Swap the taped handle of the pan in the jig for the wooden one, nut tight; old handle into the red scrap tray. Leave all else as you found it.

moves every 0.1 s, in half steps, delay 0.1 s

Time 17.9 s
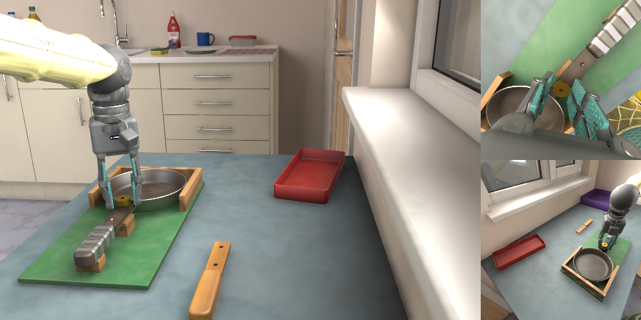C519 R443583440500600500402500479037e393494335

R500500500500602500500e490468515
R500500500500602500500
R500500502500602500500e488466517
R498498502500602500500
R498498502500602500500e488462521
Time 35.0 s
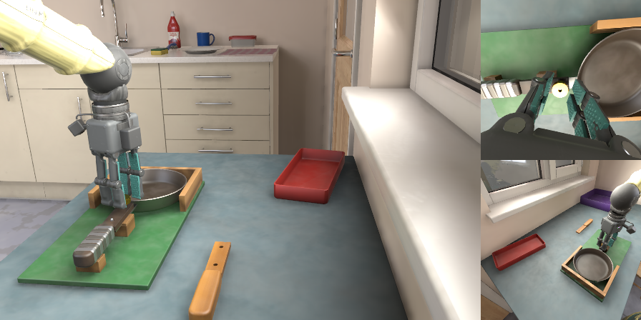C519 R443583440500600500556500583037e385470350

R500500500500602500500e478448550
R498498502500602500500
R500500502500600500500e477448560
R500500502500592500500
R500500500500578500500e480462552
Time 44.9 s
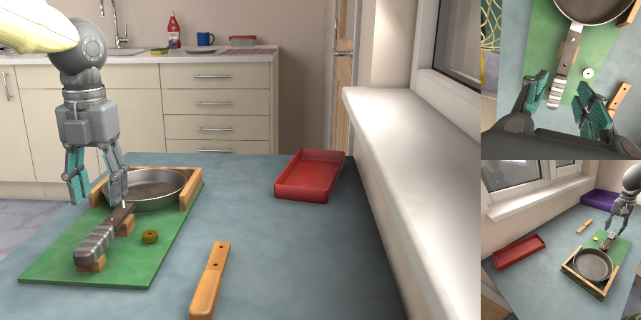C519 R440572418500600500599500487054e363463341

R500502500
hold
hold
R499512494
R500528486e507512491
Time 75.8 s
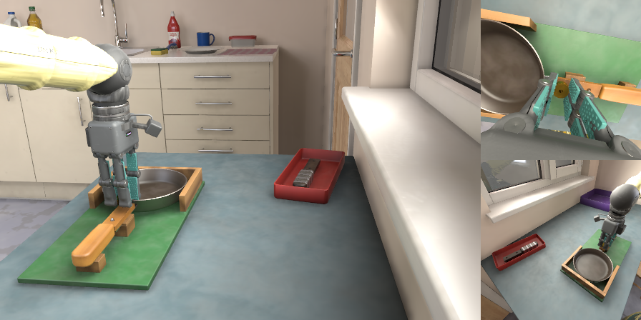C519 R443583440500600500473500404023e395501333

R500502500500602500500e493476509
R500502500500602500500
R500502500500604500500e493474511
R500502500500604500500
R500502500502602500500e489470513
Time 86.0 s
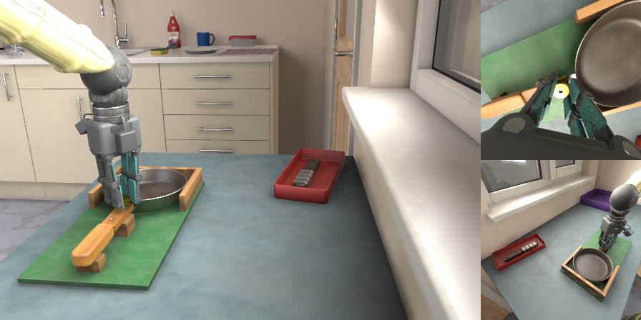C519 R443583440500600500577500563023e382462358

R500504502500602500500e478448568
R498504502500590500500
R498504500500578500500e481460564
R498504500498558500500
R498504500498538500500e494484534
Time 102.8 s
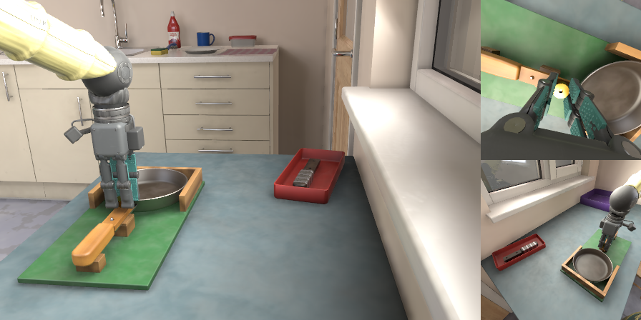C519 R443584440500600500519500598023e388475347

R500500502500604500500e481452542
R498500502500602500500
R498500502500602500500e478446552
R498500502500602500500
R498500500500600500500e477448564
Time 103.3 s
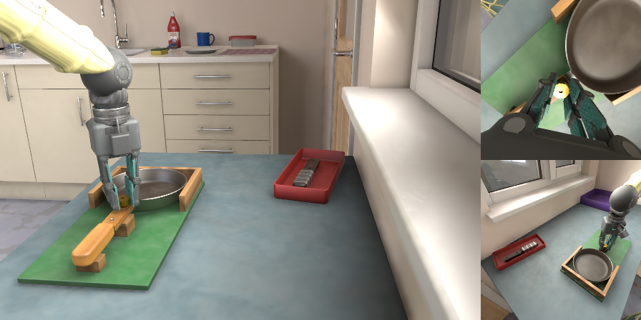C519 R443584440500600500593500538023e383461359

R498500500500592500500e479456560
R498502500500580500500
R500502500498558500500e487470547
R500502500498536500500
R500502500500518500500
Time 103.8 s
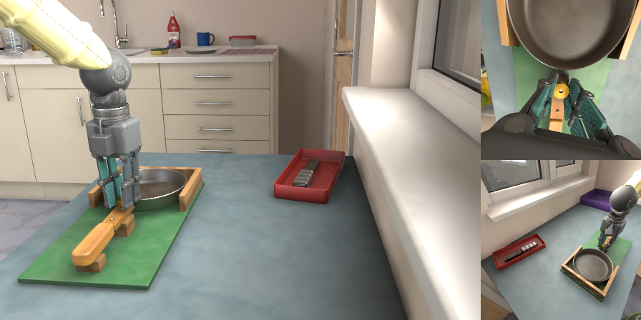C519 R443584440500600500594500466023e377450375

hold
hold
R498502502500498500514
hold
hold
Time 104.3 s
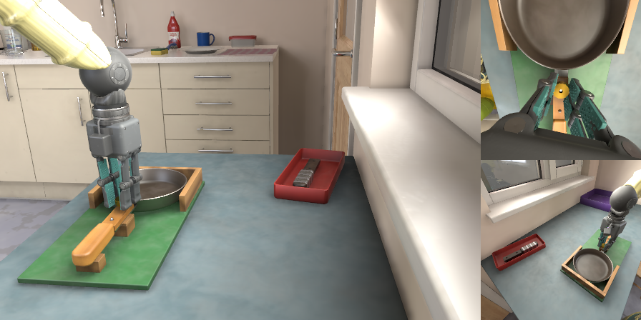C519 R443584440500600500592500461023e377449377

R500500500
R500498500500494500500
R500498500500474500500
R500498500500448500500e515526459
R500500500500422500500e523542438
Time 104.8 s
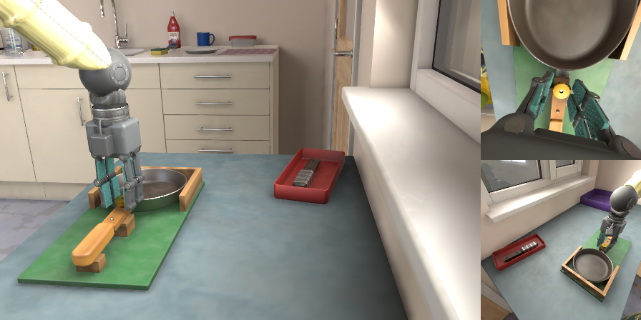C519 R443584440500600500595500470037e377450375

R500500500500404500500e526552430
R500500500500400500500e523556434
R500500500498398500500e523556438
R500500500500398500500
R500500502500398500500e522552450
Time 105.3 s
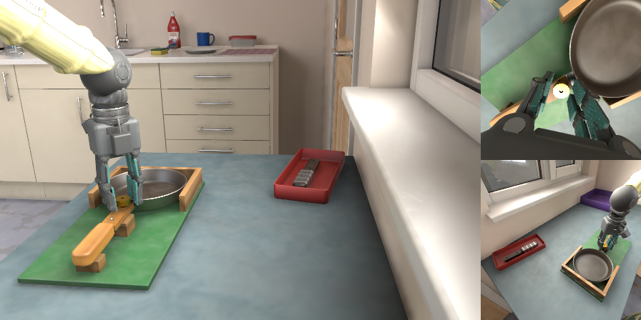C519 R443584440500600500578500563037e383463357

R500500502500398500500
R500500500500398500500e519550460
R500500500500398500500
R500500500500398500500e516546468
R500498500500398498500
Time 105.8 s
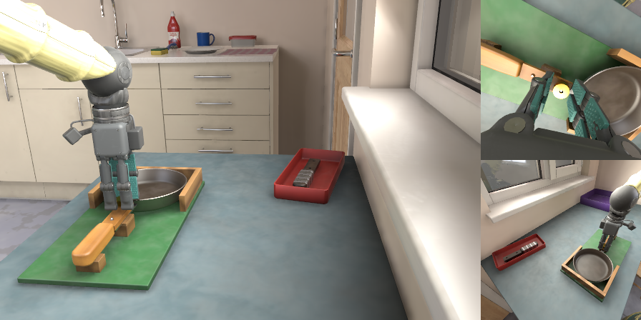C519 R443584440500600500491500600037e388477346

R500500500500398498500e513542473
R500500502498398500500
R502500502498398500500e514538481
R500500502500398500500
R498500498500398500500e510536481
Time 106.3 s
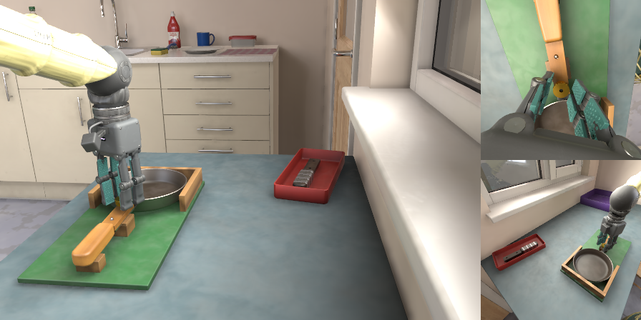C519 R443584441500600500417500555037e392488339

R500500500500398500500
R500500500500398500500e510532487
R500498502500398500500
R500500500498398500500e509530489
R500500500498398498500
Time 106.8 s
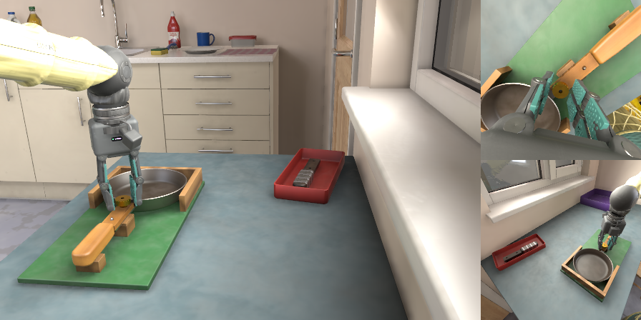C519 R443584440500600500412500452037e394496335

R500500500500398500500
R498498502500398500500e507526491
R500500502500400500500
R500502500500408500500
R500500500500422500500e505518494
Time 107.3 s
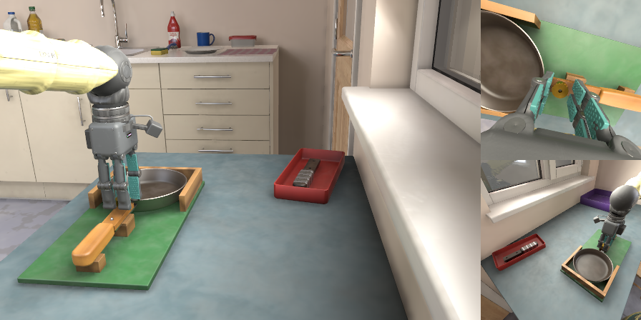C519 R443584440500600500481500402037e396503332

R500498502500442500500
R500500500500462500500
R500500500500482500500
hold
hold
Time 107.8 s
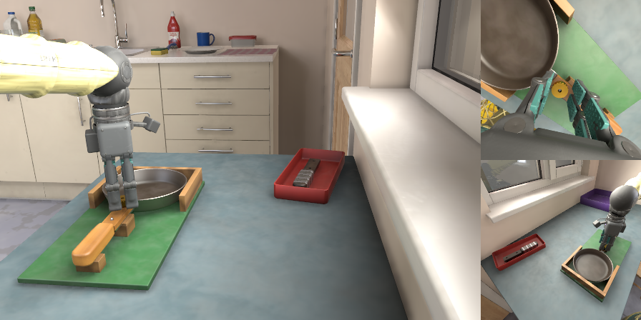C519 R443584440500600500529500404037e397506331

R500498502500500500476
hold
hold
hold
hold
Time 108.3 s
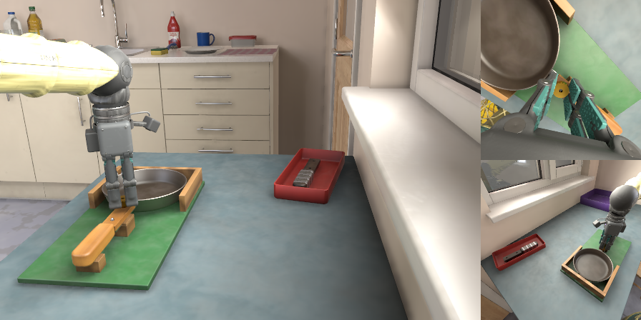C519 R443584440500600500529500404023e397506331

hold
R500500500500526500500e500500500
R500500500500556500500
R500502500500580500500
R500502502500596500500e495480508
R500502502500602500500
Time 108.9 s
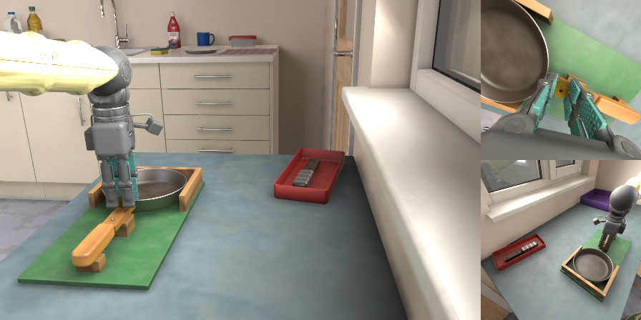C519 R443584440500600500492500400023e396504332

R500502500500602500500e495478509
R500502500500602500500
R500502500500602500500e493476509
R500502500500604500500
R500502500500604500500e493474511
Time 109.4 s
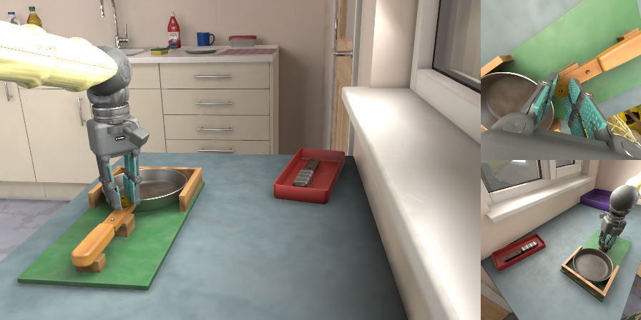C519 R443584440500600500413500451023e395497334

R500502500500602500500
R500502500500602500500e492472513
R498502502500602500500
R500502502502604500500e490468515
R498502502502604500500
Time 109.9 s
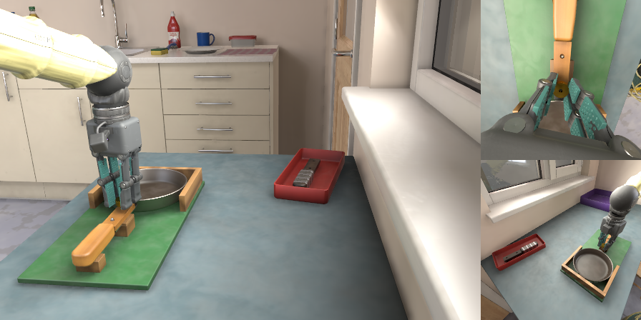C519 R443584440500600500411500547023e392489338

R500502502500602500500e490466519
R500502502500594500500
R500502500500584500500
R500502500500574500500e490472519
R500502500500568500500
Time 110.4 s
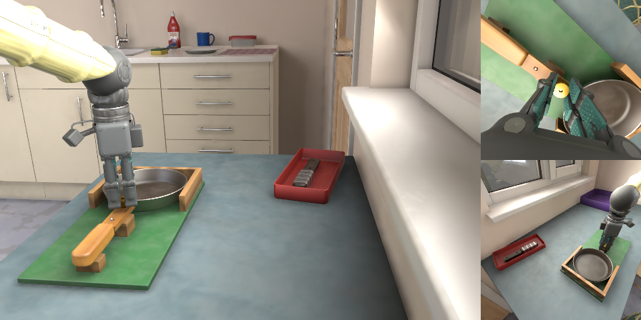C519 R443584440500600500476500597023e389479344

R500502500502566500500e492474519
R500502502502566500500
R500502502502564500500e490474521
R500502502500566500500
R500504502500566500500e489472523
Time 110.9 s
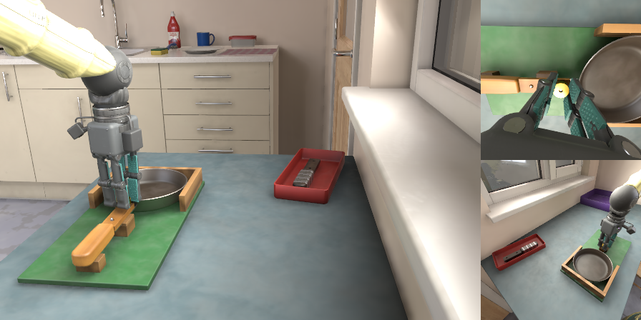C519 R443584440500600500545501589023e386471350

R498504502502564500500
R498504502500550500500
R498504502500534500500
R498504502500528500500e497490510
R500500500500500500500
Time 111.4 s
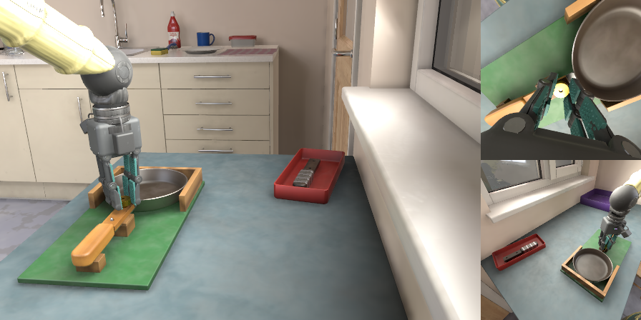C519 R443584440500600500581500559023e384464356

hold
hold
hold
hold
R500500502500498500521
hold
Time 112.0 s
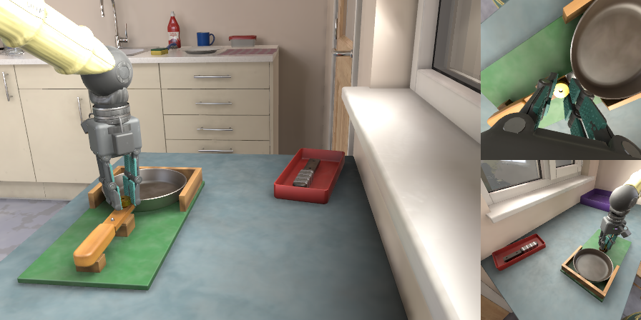C519 R443584440500600500581500558023e384465355

hold
hold
hold
hold
R500482500
R500462500500500500506
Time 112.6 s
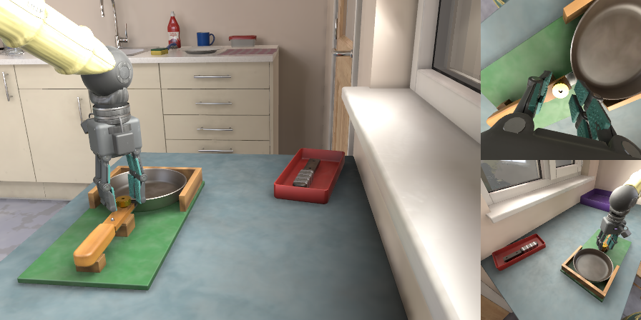C519 R443584440500600500581500559044e384465355

R498438500
R498420502500500500517e463482488
R500414502e463484486
R500418500500500500508e467486490
R500438500e477488493
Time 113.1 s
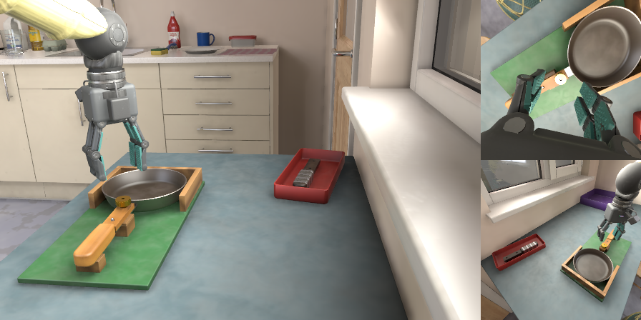C519 R443569440500600500581500559065e376461353

R500460502e486492498
R500480502e494496501
hold
R500500500
hold
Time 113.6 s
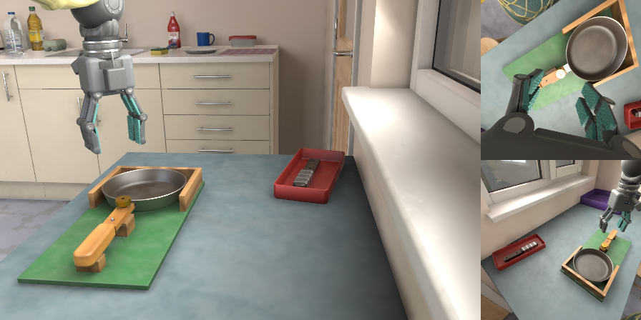C519 R443556440500600500581500559070e372459352

hold
hold
hold
R500502500
hold
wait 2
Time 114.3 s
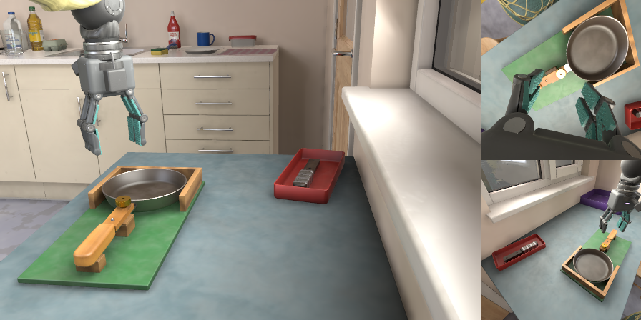C519 R443557440500600500581500559070e372459352

hold
hold
hold
hold
hold
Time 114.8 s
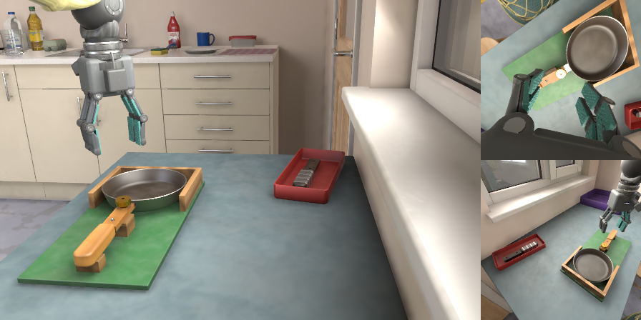C519 R443557440500600500581500559070e372459352

hold
hold
hold
hold
hold
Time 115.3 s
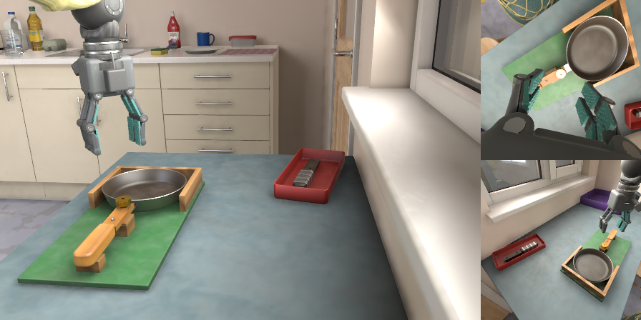C519 R443557440500600500581500559070e372459352

done
